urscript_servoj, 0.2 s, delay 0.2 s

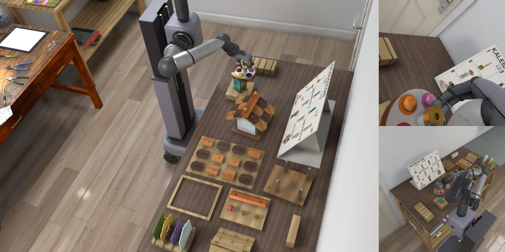R joints 154 63 46 135 -90 -59 51, 410 -122 198, -1 0 -100, 95 30 -1, 20, tips 11 23 104, 20 56 105, 6 56 105, -8 34 49. Torso joints 737. Base. Camera 864 -1493 1527, -33 54 -77, 92 37 -13
servoj([2.6849, 1.1018, 0.7955, 2.3512, -1.5625, -1.0269, 0.8937])
rq_move(191)
set_thumb([0.011, 0.023, 0.104])
set_index([0.020, 0.056, 0.105])
set_middle([0.006, 0.056, 0.105])
set_ring([-0.008, 0.034, 0.049])
set_torso([0.737])
set_base([0.000, 0.000, 0.0000])

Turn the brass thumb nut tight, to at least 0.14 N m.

servoj([2.6453, 0.6693, 0.8611, 2.2727, -1.5029, -1.4374, 2.0262])
rq_move(239)
set_thumb([0.014, 0.036, 0.101])
set_index([0.019, 0.047, 0.103])
set_middle([0.005, 0.049, 0.103])
set_ring([-0.008, 0.035, 0.048])
